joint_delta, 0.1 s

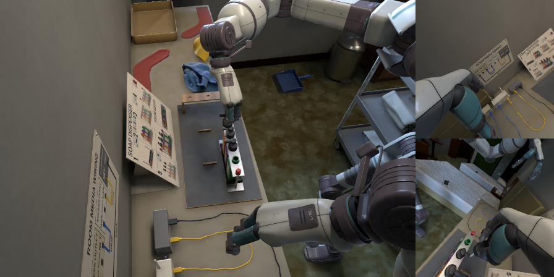R joints 100 45 -74 106 109 -72 -45, 625 -59 322, 1 0 -100, -21 98 0, 13, tips 21 39 153, 33 72 154, 9 74 154. L joints 71 74 -14 124 76 -98 37, 567 413 514, 0 0 -100, -100 0 0, 119, tips 21 13 152, 30 -130 154, 6 -130 154. Torso joints 490. Base. Camera 685 579 1054, 1 -59 -81, -100 -2 0

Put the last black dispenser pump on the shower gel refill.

R506419498450563395341487t500511497i499495498m500495498 L501501502500502501500500 T499 B500500500
